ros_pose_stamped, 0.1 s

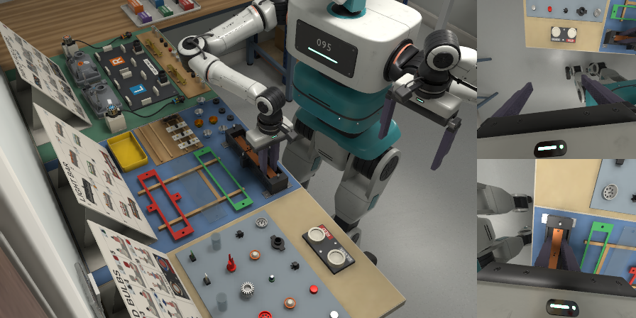R 333 -12 871, 0 0 -100, 98 -21 0, 23. L 241 339 1143, 0 0 -100, 0 -100 0, 128. Base. Camera 1039 650 1908, -46 -52 -72, -73 68 -2
right_pose: {position: {x: 0.3335, y: -0.0121, z: 0.8709}, orientation: {x: 0.779, y: 0.627, z: -0.001, w: 0.001}}
right_gripper: {position: 0.0233}
left_pose: {position: {x: 0.2410, y: 0.3391, z: 1.1425}, orientation: {x: 1.000, y: 0.000, z: 0.001, w: 0.000}}
left_gripper: {position: 0.1280}
base: {forward: 0.0000, left: 0.0000, turn_left: 0.000}

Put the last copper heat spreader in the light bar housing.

right_pose: {position: {x: 0.3334, y: -0.0121, z: 0.8663}, orientation: {x: 0.779, y: 0.627, z: -0.001, w: 0.001}}
right_gripper: {position: 0.0135}
left_pose: {position: {x: 0.2409, y: 0.3389, z: 1.1427}, orientation: {x: 1.000, y: 0.000, z: 0.001, w: 0.000}}
base: {forward: -0.0002, left: 0.0000, turn_left: 0.000}
